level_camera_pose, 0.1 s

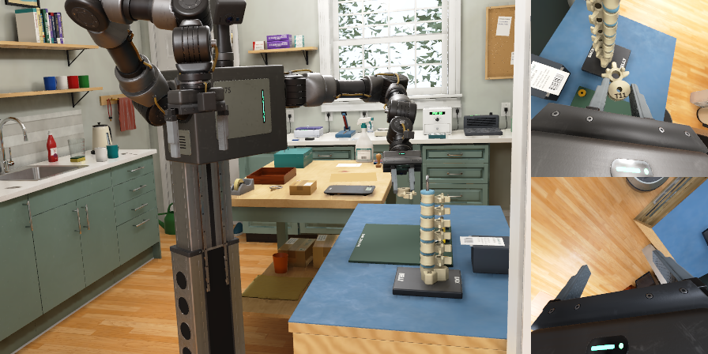R -143 147 1178, 0 100 0, 74 0 67, 110. L 382 351 1626, -11 71 -70, -99 0 16, 35. Base. Camera 577, -1 18 98, 100 5 0
R464537545500600500574500567110 L595588657489571430401500516035 B500500500

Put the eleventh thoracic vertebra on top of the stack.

R464537544 L596578646511571430401500484026
